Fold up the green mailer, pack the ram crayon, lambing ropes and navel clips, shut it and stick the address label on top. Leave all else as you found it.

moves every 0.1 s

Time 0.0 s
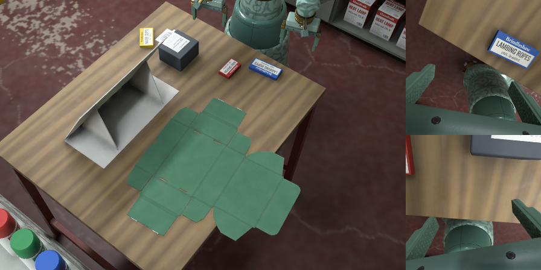C557 R507834598501600500405501532110e457743636 L587827559500600500406500533110e636788611

hold
B501503498
B504512493
L501500500 B508524486
B513536479
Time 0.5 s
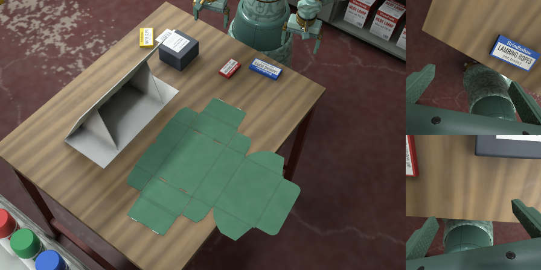C557 R510834596501600500406501535110e460743635 L589826555500600499407500536110e639788607

B517546474
B520554469
B522558465
R501499500 B523560464
B523561464
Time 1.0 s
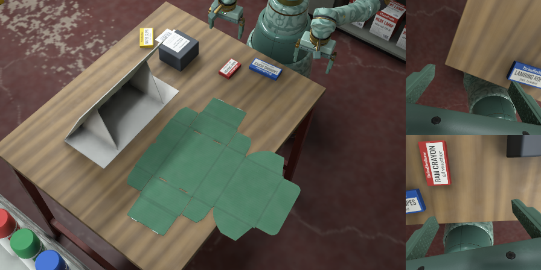C557 R524834582501600500411501546110e478743628 L598827532500600500411500547110e652788579

B522560465
B520555467
B518548472
B514539477
B510528484
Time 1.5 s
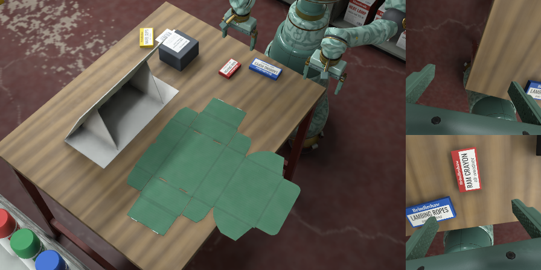C557 R535834569501600500417500555110e495743619 L603827512499600500417500556110e662788551

B505516491
hold
hold
hold
hold
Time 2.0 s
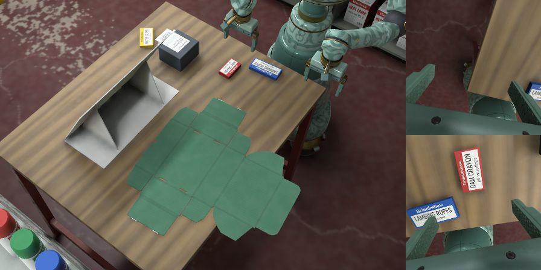C557 R536834569501600500417501556110e497743618 L603827510500600500417500556110e664788547

hold
hold
hold
R493514493500501500466
R487528485500503500500
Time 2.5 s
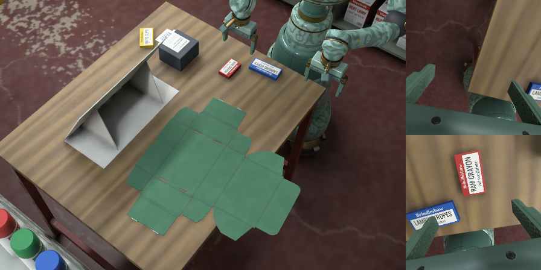C557 R534838567501600500418501557095e498744617 L603827510500600500417500556110e664788547

R484534482500503501500
R483533482500503501500
R487532487
R491530491499501500500
R496527496
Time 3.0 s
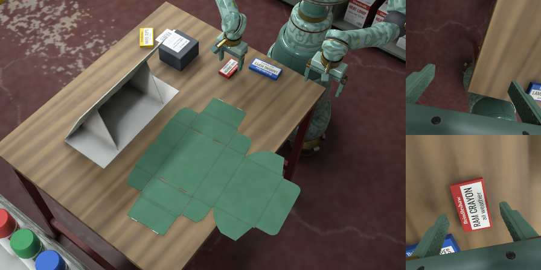C557 R528855559501600500420500560076e506755613 L603827510500600500417500556110e664788547

R499523499
R500514500
R500505500
hold
hold
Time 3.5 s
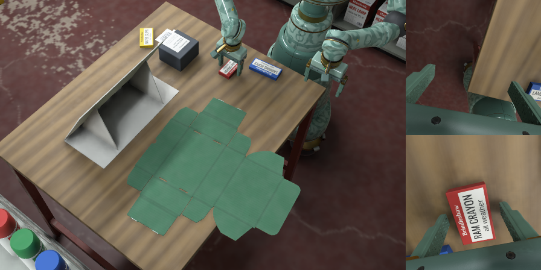C557 R528860559500600500420500560076e510760613 L603827510500600500417500556110e664788547

R500499500500500501497
hold
R500499500500500500497
hold
R500500500500500500497
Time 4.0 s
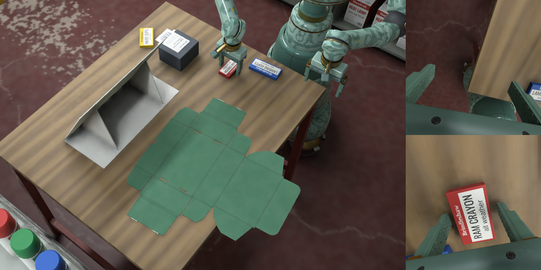C557 R527860559500600500420500560067e510760613 L603827510500600500417500556110e664788547

hold
R500500500500500500497
hold
R500499501500500500497
hold
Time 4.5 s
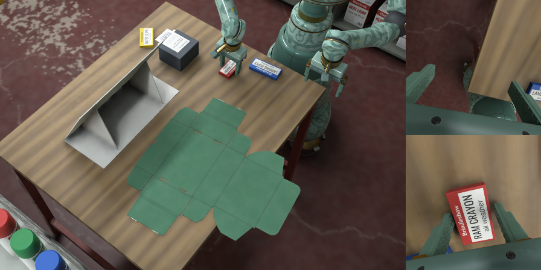C557 R527860559500600500420500560061e510760613 L603827510500600500417500556110e664788547

R500499500500500500497
R500500500
R501500500500500500497
hold
R500499500500500500497
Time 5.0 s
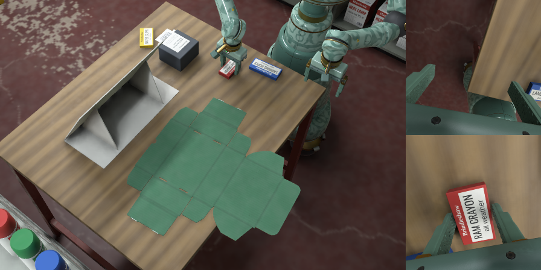C557 R528860559500600500420500560052e510760613 L603827510500600500417500556110e664788547

hold
R500500500500500500497
R500500501
R500500501500500500497
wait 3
R498482505
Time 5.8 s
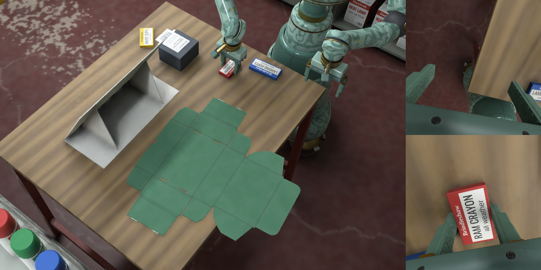C557 R527860559500600500420500560050e510760613 L603827510500600500417500556110e664788547

R496467512
R490470528
R485485544
R480495551
R478498551
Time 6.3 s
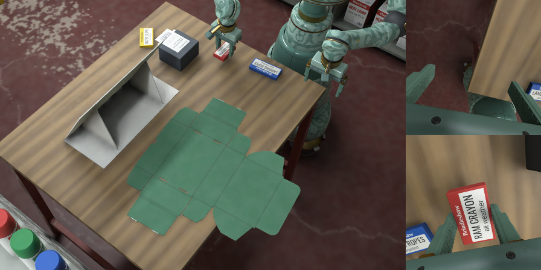C557 R521850575500600500420500560050e495750626 L603827510500600500417500556110e664788547

R474499548
R469499545
R463500541
R460500538
R458500535
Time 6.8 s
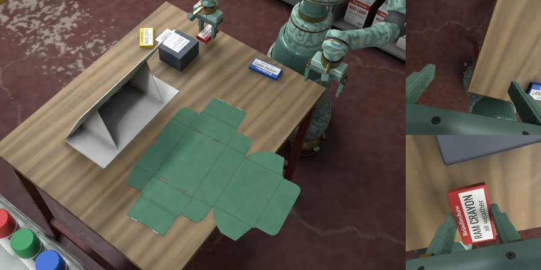C557 R503850598500600500420500560050e486744647 L603827510500600500417500556110e664788547

R459501532
R467509526
R477517519
R488523510
R496523503
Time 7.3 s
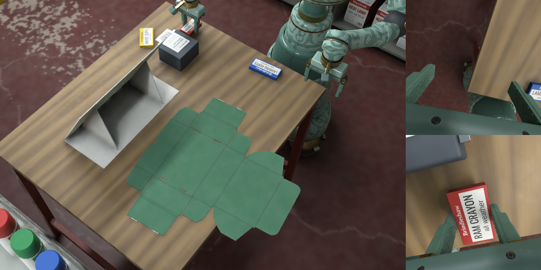C557 R488856610500600500420500560050e486745656 L603827510500600500417500556110e664788547

R500515500
hold
hold
hold
R500500500500500500531
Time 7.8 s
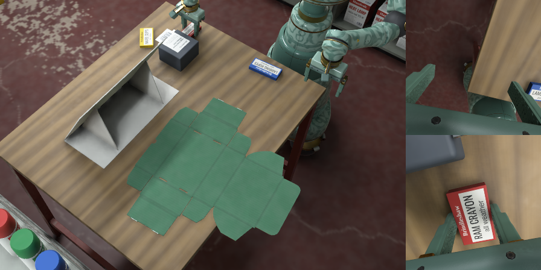C557 R488860610500600500420500560055e487748654 L603827510500600500417500556110e664788547

hold
hold
hold
R500496500
R500480500
R500463500
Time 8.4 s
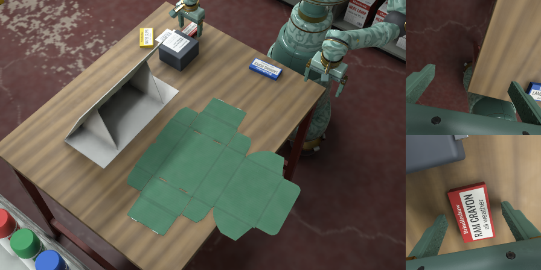C557 R488857610500600500420500560081e486746656 L603827510500600500417500556110e664788547

R501454500
R501452501
R500452501
R500456500
R501472500
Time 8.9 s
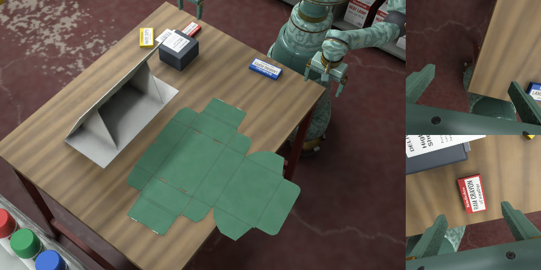C557 R488833610500600499420500560081e483732666 L603827510500600500417500556110e664788547

R501489500
hold
hold
R500499500500501500500
R501499499500501499500
